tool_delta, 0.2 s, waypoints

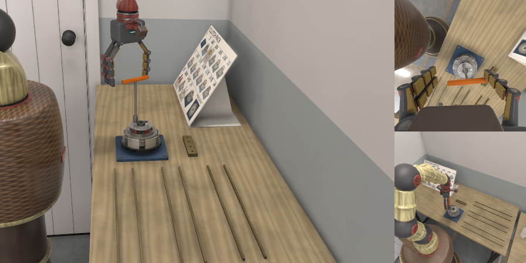R -183 494 1354, 0 100 0, 77 0 63, 113. Base. Camera 1544, 3 44 90, 100 -6 0

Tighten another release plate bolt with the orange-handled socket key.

R491516499500500500500 B500500500
